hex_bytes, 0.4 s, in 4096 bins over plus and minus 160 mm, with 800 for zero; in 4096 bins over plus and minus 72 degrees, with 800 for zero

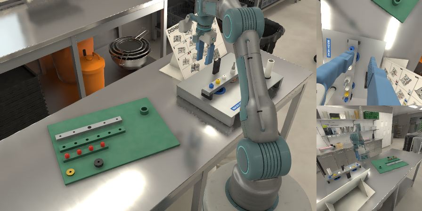R 200 800 1299, -1 100 2, -63 -2 78, 40. Base. Camera 1041, 0 64 77, 100 -1 0

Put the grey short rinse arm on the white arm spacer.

C779228FD7FE7F983F8EC800800800
